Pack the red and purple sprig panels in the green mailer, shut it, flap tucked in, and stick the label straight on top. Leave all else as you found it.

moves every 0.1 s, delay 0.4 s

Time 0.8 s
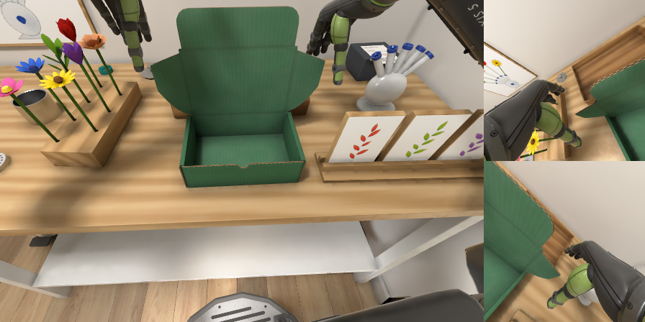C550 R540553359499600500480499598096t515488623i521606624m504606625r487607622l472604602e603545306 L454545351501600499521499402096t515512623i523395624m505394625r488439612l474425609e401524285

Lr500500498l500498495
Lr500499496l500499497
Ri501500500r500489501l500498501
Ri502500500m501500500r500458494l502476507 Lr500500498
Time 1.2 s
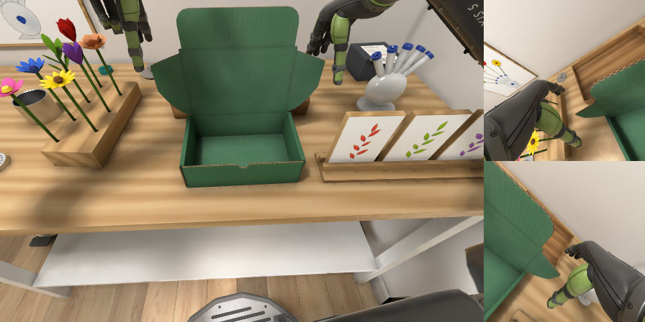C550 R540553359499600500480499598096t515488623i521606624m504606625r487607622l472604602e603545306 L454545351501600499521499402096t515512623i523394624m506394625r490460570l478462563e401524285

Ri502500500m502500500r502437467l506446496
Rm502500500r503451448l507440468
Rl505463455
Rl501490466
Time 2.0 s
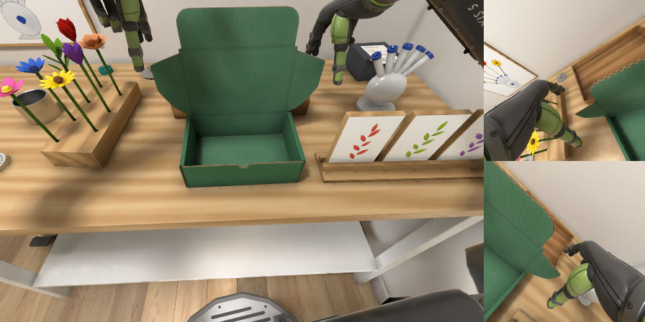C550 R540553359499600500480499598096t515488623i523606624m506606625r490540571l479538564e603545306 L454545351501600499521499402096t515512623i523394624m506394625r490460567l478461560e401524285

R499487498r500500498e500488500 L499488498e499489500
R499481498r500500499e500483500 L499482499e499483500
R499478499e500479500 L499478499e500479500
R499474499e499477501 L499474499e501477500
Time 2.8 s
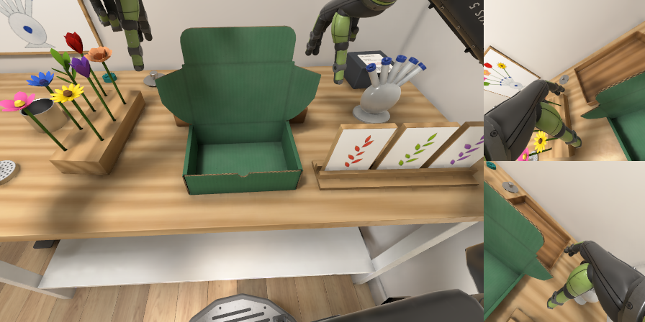C550 R540552359499600500480499598096t515488623i523606624m506606625r490540566l478539560e603546306 L454544351501600499521499402096t515512623i523394624m506394625r490460567l478461560e401525285

R500480499e500480500 L499480499e499481500
R499478498e500479500 L499478499e500479500
R499478498e500479500 L499478499e500479500
R499478498e499480500 L499478498e500480500
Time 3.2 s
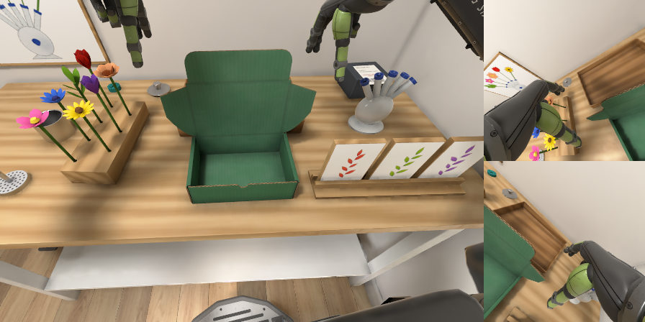C550 R540551359499600500480499598096t515488623i523606624m506606625r490540566l478539560e602545306 L454543351501600499521499402096t515512623i523394624m506394625r490460567l478461560e402523285

R499480499e500481500 L499480498e500481500
R499479499e499481501 L499480499e500481500
R499479499e500481501 L499480499e500481501
R499477499e500479500 L499477499e500479501
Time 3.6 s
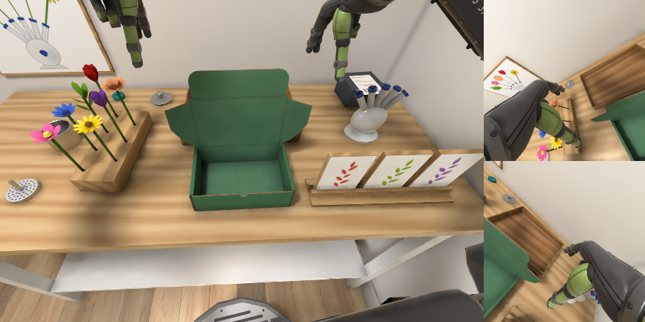C550 R540551359499600500480499598096t515488623i523606624m506606625r490540566l478539560e602546306 L454543351501600499521499402096t515512623i523394624m506394625r490460567l478461560e402524285

R499476499e500478500 L499476498e500478500
R500478498e500479500 L500478498e500479500
R500479498e500480500 L500480498e500480500
R499481498e500481500 L499482499e499482501
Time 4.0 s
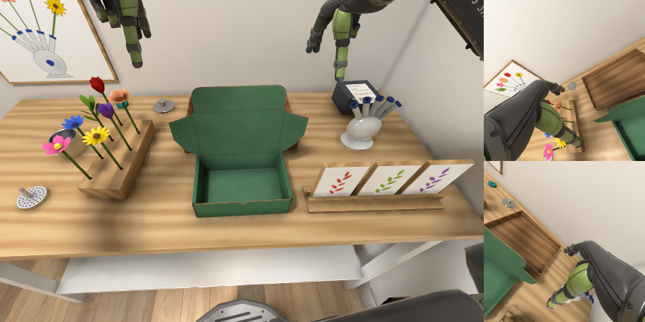C550 R540552359499600500480499598096t515488623i523606624m506606625r490540566l478539560e602545306 L454543351501600499521499402096t515512623i523394624m506394625r490460567l478461560e402524285

R499486499e501484499 L499486499e498485501
R499493499e501491499 L499492499e499491500
hold
R499498498
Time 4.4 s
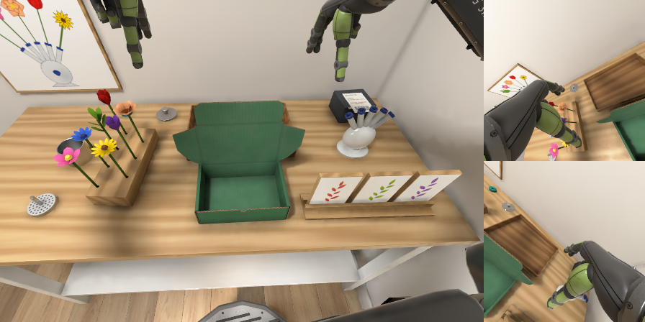C550 R540552359499600500480499598096t515488623i523606624m506606625r490540566l478539560e603545306 L454544351501600499521499402096t515512623i523394624m506394625r490460567l478461560e401524285

hold
hold
hold
B496502497
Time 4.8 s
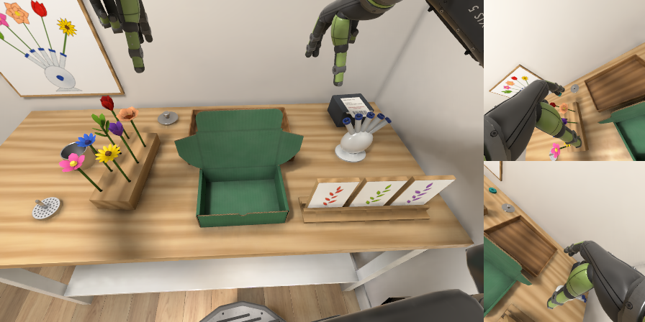C550 R540553359499600500480499598096t515488623i523606624m506606625r490540566l478539560e603545305 L454545351501600499521499402096t515512623i523394624m506394625r490460567l478461560e401524284

L499499498 B486508490
B472516480
B460522473
B455524469
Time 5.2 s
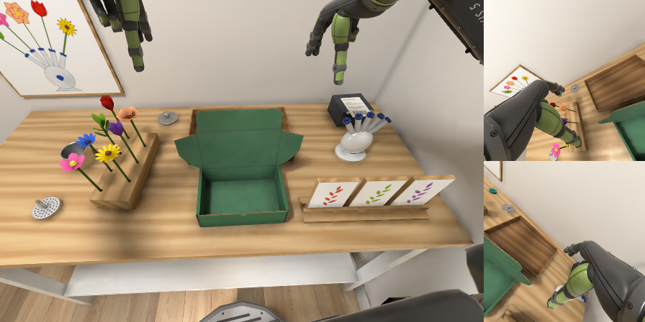C550 R540553359499600500480500598096t515488623i523606624m506606625r490540566l478539560e603545305 L454545351501600499521499402096t515512623i523394624m506394625r490460567l478461560e401524284

B458523471
B467519477
B481511486
hold
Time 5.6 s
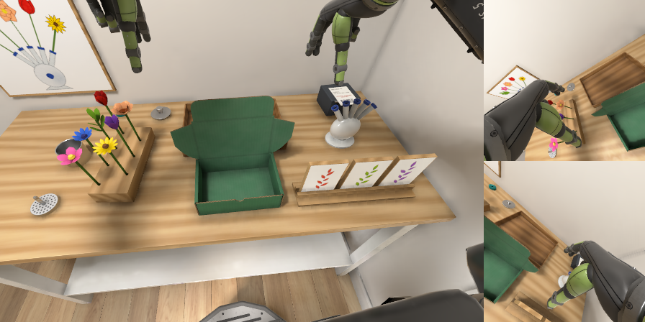C550 R539553357499600501480499598096t515488623i523606624m506606625r490540566l478539560e603545305 L454544349501600499521499402096t515512623i523394624m506394625r490460567l478461560e400524283

hold
hold
hold
hold
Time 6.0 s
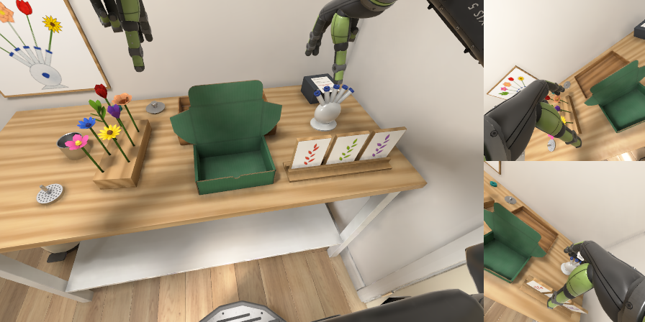C549 R540553360500600501480499598096t515488623i523606624m506606625r490540566l478539560e603545308 L454544352501600500521499402096t515512623i523394624m506394625r490460567l478461560e402524287

hold
hold
hold
hold
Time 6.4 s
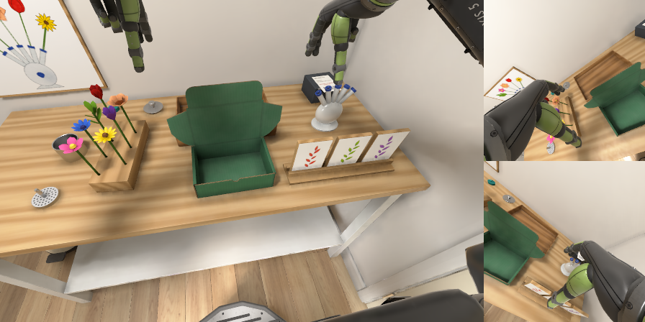C550 R540553358499600500480500598096t515488623i523606624m506606625r490540566l478539560e603545305 L454545350501600499521499402096t515512623i523394624m506394625r490460567l478461560e401524284

hold
L500499493501504501500t500490501i500514501m500511500
L501500487502508502500t500488501i500515501m500512500
L501503483502512503500t500486501i501512500m500512500
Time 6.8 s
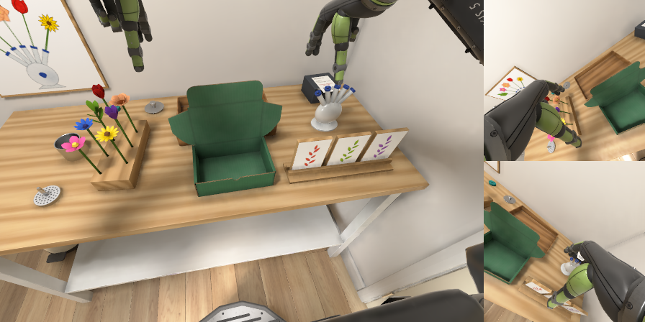C550 R540553359499600500480500598096t515488623i523606624m506606625r490540566l478539560e603545305 L454545351501600499521499402096t515512623i523394624m506394625r490460567l478461560e401524284

L501507482502515504500t500488500i501511500m500512500
L501512482503516505500t500488500i500512500m500512500
L500515482503517505500t500488500i500512500m500512500
L499518483503517505500t500489500i500512500m500512500
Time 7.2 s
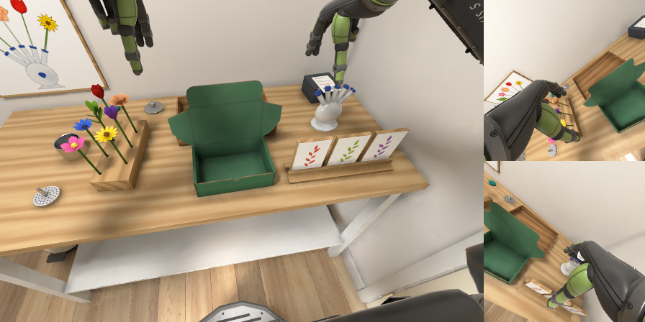C550 R540553359499600501480499598096t515488623i523606624m506606625r490540566l478539560e603545306 L454545347498600501510501401078t515500624i523409625m506406625r490460567l478461560e398525283

L499522484503517505500t500490500i500512500m500512500
L498525485502517505500t500491500i500512500m500512500
L498527486502517505500t500490500i500512500m500512500
L498529487503517505500t500490500i500506500m500511500e484517487
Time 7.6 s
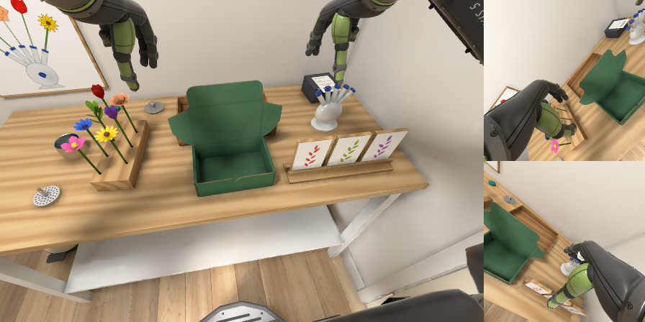C550 R540553359499600500480499598096t515488623i523606624m506606625r490540566l478539560e603545305 L455552340491599507485506401048t515485625i524424626m506421625r490460567l478461560e391531279

L497532488503517505500t500489500i500505500m500506500
L496533488503517505500t500496500m500504500
L496534488503517505500t500496500
L496535488502517505500t500495499i499503499m500504499r500500499l501500499
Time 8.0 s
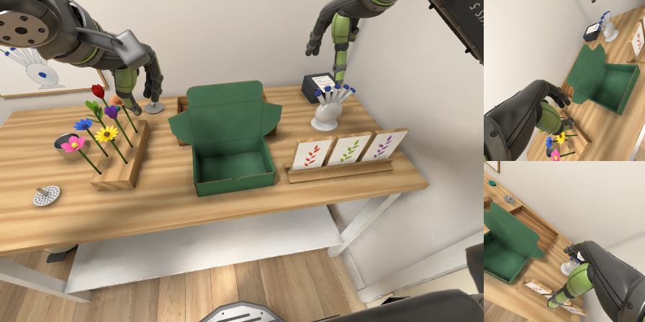C550 R540553359499600500480499598096t515488623i523606624m506606625r490540566l478539560e603545306 L454564335486598514459508409021t515473625i524439626m506437626r490460567l478461560e384538274

L496536489502517505500t500498500i500500499m501500500l501500500
L496535489503517504500i500499500
L496535489503516504500m500499500
L496535488503516505500e492514484
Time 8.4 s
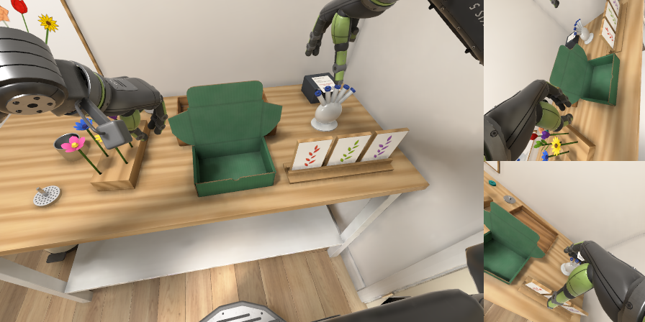C550 R540553359499600500480499598096t515488623i523606624m506606625r490540566l478539560e603545306 L452581330483596523434507425009t515465624i523442625m506442625r490460566l479461560e378548268

L496534488503517505500e492511484
L497532488503517505500e494510486
L497529488502516505500
L498521490502513504500
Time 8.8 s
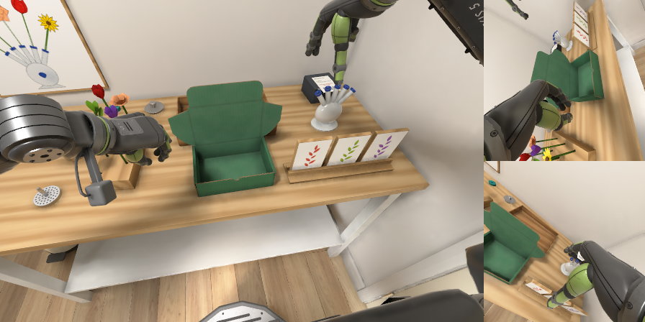C550 R540553359499600501480499598096t515488623i523606624m506606625r490540566l478539560e603545306 L451597325483593532417504444011t515466625i524440625m506441625r490460566l479461560e374556260

L498516492502509502500
L499507495501505501500
L500501498
hold
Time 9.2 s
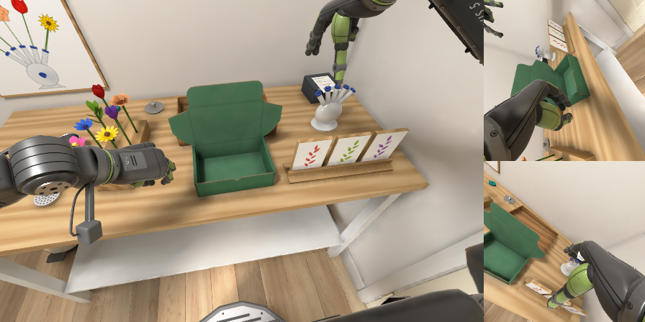C550 R540553359499600500480499598096t515488623i523606624m506606625r490540566l478539560e603545306 L450607322485591538408501462011t515466625i524440626m506441625r490460566l479461560e371559255

hold
hold
hold
hold
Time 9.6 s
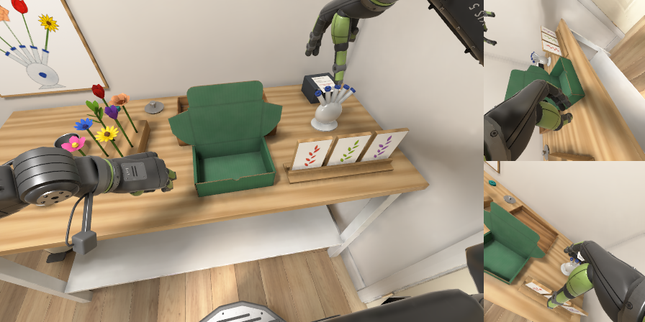C550 R540553359499600500480499598096t515488623i523606624m506606625r490540566l478539560e603545306 L450609321486591540406500466011t515466625i524440626m506441625r490460566l479461560e371560254

L499498498
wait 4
R500500498
R499502497498499501500
R497505496496498503500
R496508495495497504500
R495510494494496504500e504504497
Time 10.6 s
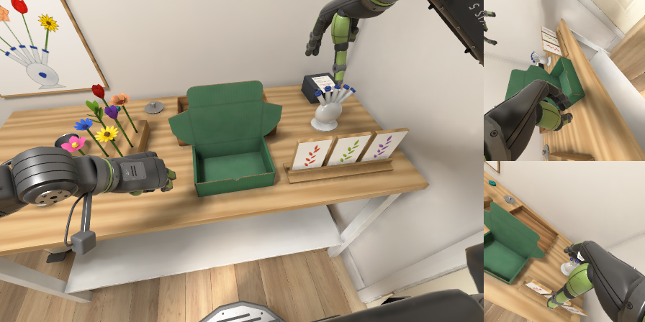C550 R540553359499600500480499598096t515488623i523606624m506606625r490540566l478539560e603545306 L450609321486591540406500466011t515466625i524440626m506441625r490460566l479461560e371560253

R495511492493495505500e506503495
R494512490492495507500e506504495
R493514489490495509500e507506494
R491514487489495510500e507507494
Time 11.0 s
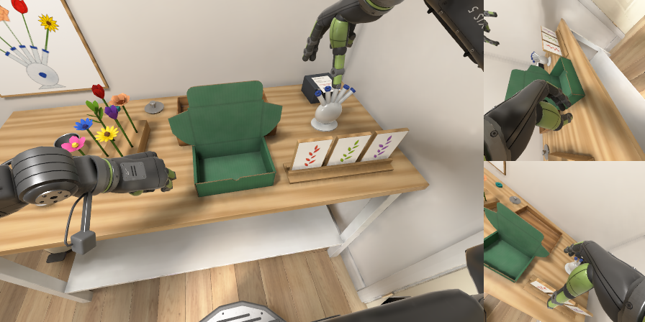C550 R538556357495600494476504597096t515488623i523606624m506606625r490540566l478539560e604547305 L450609321486591540406500466011t515466625i524440626m506441625r490460566l479461560e371560254

R491514486488495512500e507507493
R490512485487496514500e507506492
R490510484486497515500e508506491
R490507484486497517500e509507491
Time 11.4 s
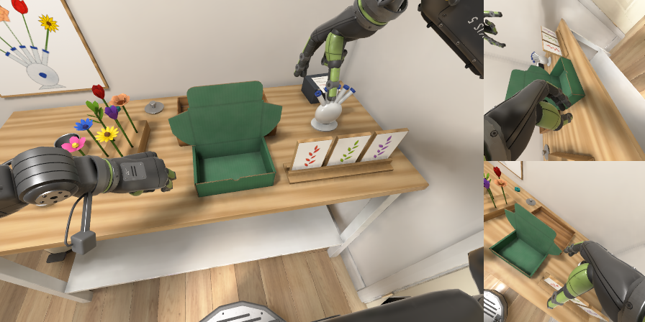C550 R534563352484596478467515593096t515488623i523606624m506606625r490540566l478539560e607549303 L450610321486591540406500466011t515466625i524440626m506441625r490460566l479461560e371560254

R491504485485499519500e510507489
R492502487484501520500e509508489
R493498490483503522500e510506488
R495494493483505523500e509506488
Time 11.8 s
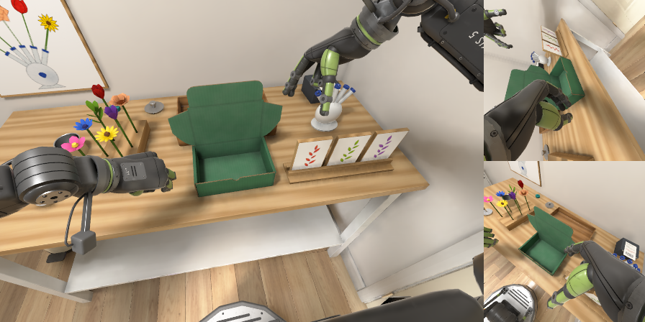C550 R529567345465584458457525587096t515488623i523606624m506606625r490540566l478539560e611552299 L450609321486591540406500466011t515466625i524440626m506441625r490460566l479461560e371560254

R498491498482508524500e511506485
R502488505482511525500e510506485
R507487511481514525500e511505483
R511484518480518525500e510502484
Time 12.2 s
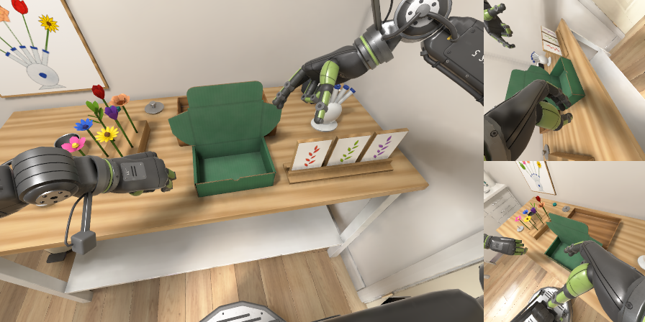C550 R525567341443560444451530582096t515488623i523606624m506606625r490540566l478539560e615554293 L450609321486591540406500466011t515466625i524440626m506441625r490460566l479461560e371560254

R513478526476522526500e509501485
R512468533469525529500e506502489 L500499499
R509459535461524532500e503499495
R504455531459519532500e500498500
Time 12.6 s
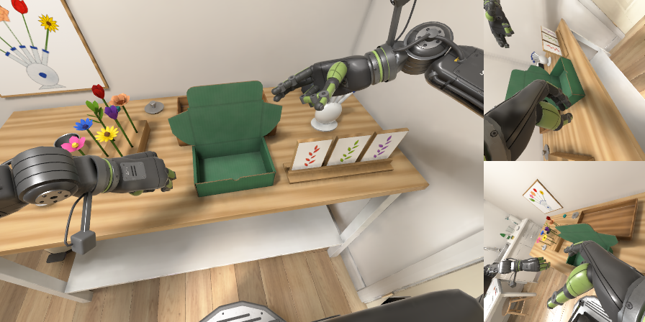C550 R527559346415512448455536582096t515488623i523606624m506606625r490540566l478539560e619556286 L450609321486591540406500466011t515466625i524440626m506441625r490460566l479461560e371560254

R500456526460513531500
R499460521461508530500
R501465519461505530500
R502470517460504531500
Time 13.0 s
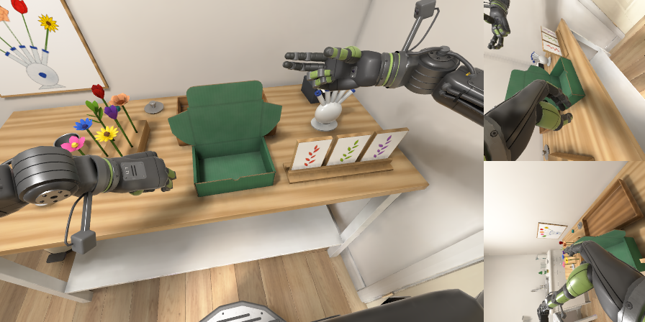C550 R531544360410460483461556573096t515488623i523606624m506606625r490540566l478539560e621556284 L450609321486591540406500466011t515466625i524440626m506441625r490460566l479461560e371560254

R503476515460503532500
R503481512461501532500
R503485511461500532500
R502489509461499532500
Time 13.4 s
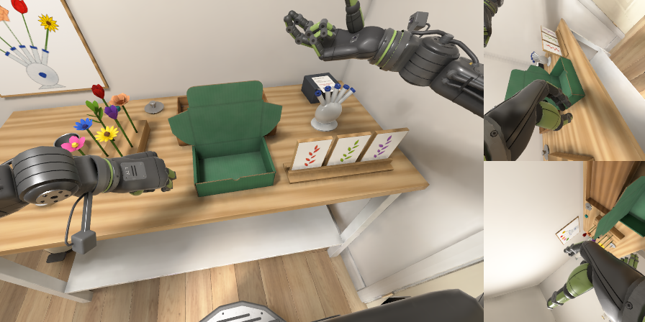C550 R532526372438427528438568540096t515488623i523606624m506606625r490540566l478539560e620555286 L450609321486591540406500466011t515466625i524440626m506441625r490460566l479461560e371560254

R501493506462499532500
R502497503463499532500e497500505
R501500500463499532500e498497504
R500502498464500532500e498495504
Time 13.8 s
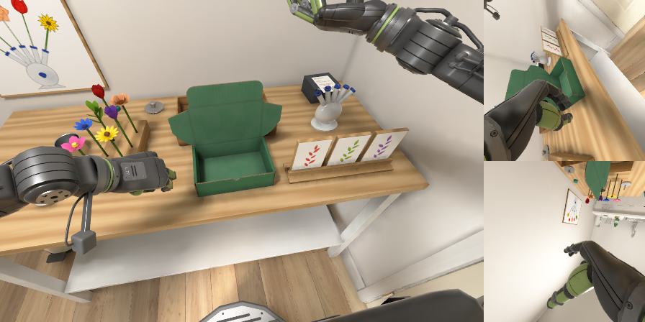C550 R535519379473435572410544506096t515488623i523606624m506606625r490540566l478539560e619553288 L450609321486591540406500466011t515466625i524440626m506441625r490460566l479461560e371560254

R499507497464502530500
R500514498464504529500e497497505
R501522498463506527500e498496504 Le499499500
R504529498462509525500e498495503
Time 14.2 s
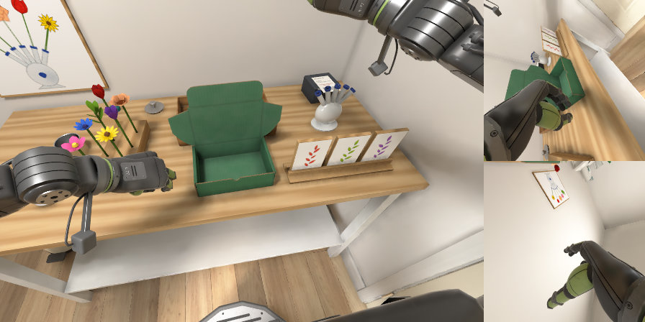C550 R537521382495483598401489493096t515488623i523606624m506606625r490540566l478539560e618552289 L450609321486591540406500466011t515466625i524440626m506441625r490460566l479461560e371560254

R507537498462512522500e497497504
R510539496464515519500e497498504
R511540494466516516500e497499504
R510537491469516513500e497498504
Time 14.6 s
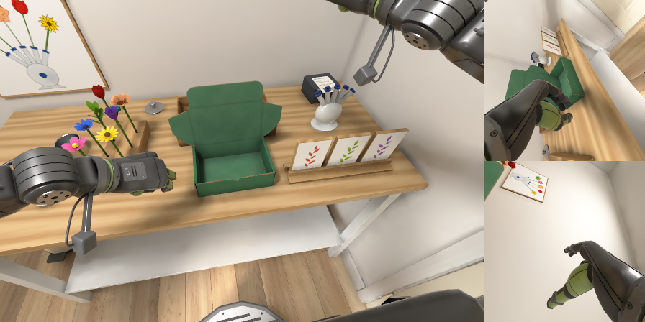C550 R537530382500531595412455514096t515488623i523606624m506606625r490540566l478539560e617550291 L450609321486591540406500466011t515466625i524440626m506441625r490460566l479461560e371559254

R509534488472516511500
R509531486474517509500
R509527485477516508500
R508523484480515506500
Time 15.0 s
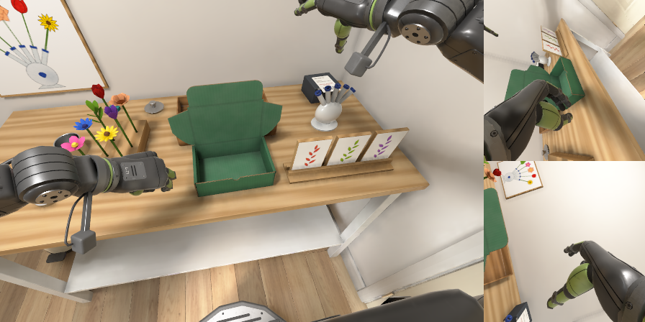C550 R542549379502575566433452557096t515488623i523606624m506606625r490540566l478539560e615549293 L450609321486591540406500466011t515466625i524440626m506441625r490460566l479461560e371559254

R508519484482514504500
R506516485484512503500
R505513487486511503500e498495502
R505511488488510502500e498495502
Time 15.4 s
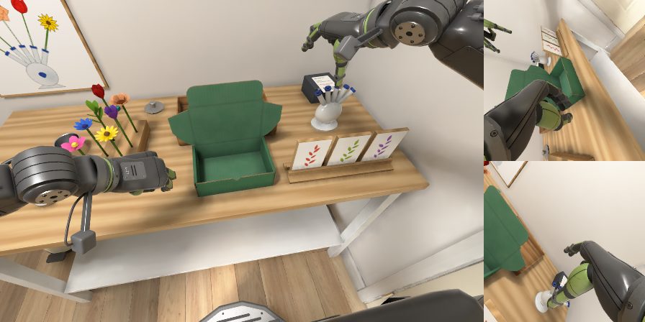C550 R546564372502594534456471585096t515488623i523606624m506606625r490540566l478539560e615550294 L450609321486591540406500466011t515466625i524440626m506441625r490460566l479461560e371559254

R505507489491508501500
R503506491493506501500
R502503493495505501500
R501502495497503500500
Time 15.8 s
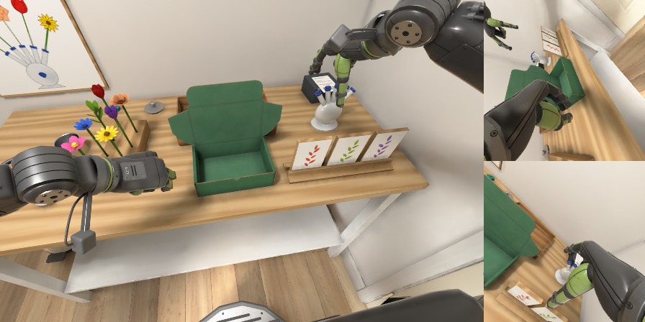C550 R549572365501600509476492597096t515488623i523606624m506606625r490540566l478539560e614548295 L450609321486591540406500466011t515466625i524440626m506441625r490460566l479461560e371559254

hold
hold
hold
hold
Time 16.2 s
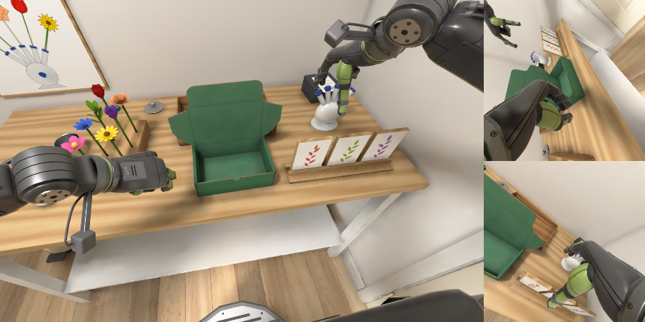C550 R550574362500600500483499599096t515488623i523606624m506606625r490540566l478539560e614548295 L450609321486591540406500466011t515466625i524440626m506441625r490460566l479461560e371559254

R500498499
R500497498
hold
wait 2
R500507498t500508501i500489501m500492500
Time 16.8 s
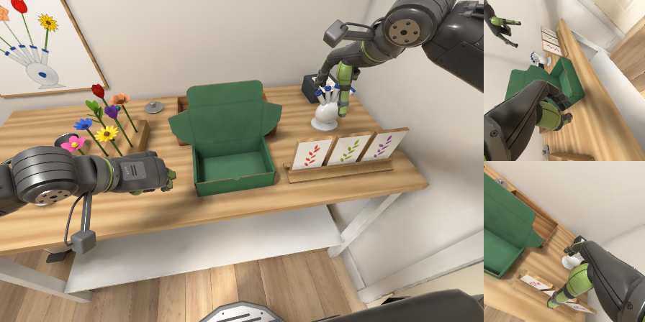C550 R550574362500600500483500599096t515488623i523606624m506606625r490540566l478539560e614548295 L450609321486591540406500466011t515466625i524440626m506441625r490460566l479461560e371559254

R500516498t500512501i500485501m500488500
R500527498t500514501i500487500m500488500
R500535497t500512500i501489500m500488500
R499538497t500512500i501488500m500488500
R500536498t500513500i500489500m500488500
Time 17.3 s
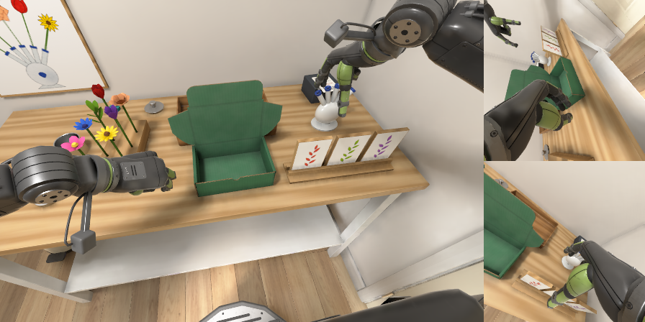C550 R550577362500600500483500599087t515495624i523595626m506599625r490540566l478539560e614549294 L450609321486591540406500466011t515466625i524440626m506441625r490460566l479461560e371559254

R500529498t500505500i500495500m500494500
R499519498t500503500i500497500m500495500
R499508499500500500500t500503500i500499500m500496500
R500502499t500504500i500497500m500497500l501500499
